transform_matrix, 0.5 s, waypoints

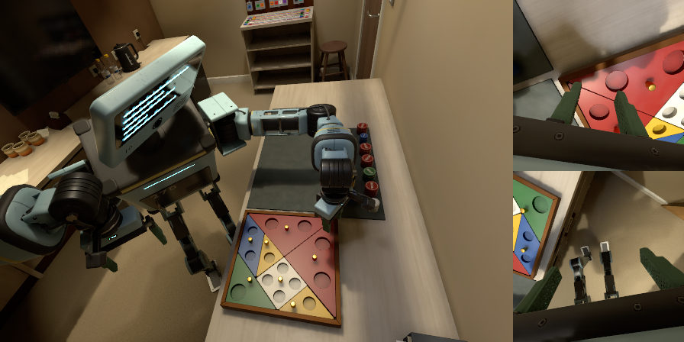R 413 -128 274, 0 0 -100, 0 -100 0, 110. L 531 356 112, 1 0 -100, 29 -96 0, 47. Base. Camera 829 62 767, -67 23 -70, 48 86 -17
right matrix: 1.000 -0.002 -0.001 0.413 -0.002 -1.000 0.001 -0.128 -0.001 -0.001 -1.000 0.274; gripper: 0.110
left matrix: 0.958 0.288 0.008 0.531 0.288 -0.958 -0.001 0.356 0.008 0.003 -1.000 0.112; gripper: 0.047
base: 0.000 0.000 0.000

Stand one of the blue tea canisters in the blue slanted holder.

right matrix: 1.000 -0.002 0.000 0.413 -0.002 -1.000 0.000 -0.128 0.000 0.000 -1.000 0.274
left matrix: 0.969 0.247 0.002 0.461 0.247 -0.969 -0.004 0.503 0.001 0.005 -1.000 0.099
